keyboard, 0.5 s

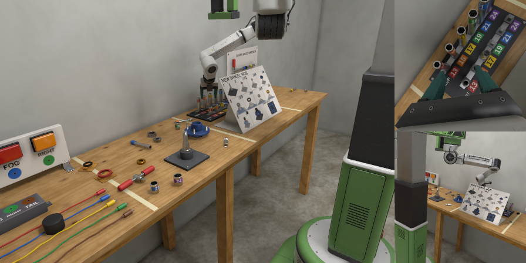R 47 447 1557, -3 87 50, 100 1 5, 69. Base. Camera 567, -2 40 92, 100 5 0

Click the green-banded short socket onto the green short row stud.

> a97 f8 s63 i2 q18 j1 z7
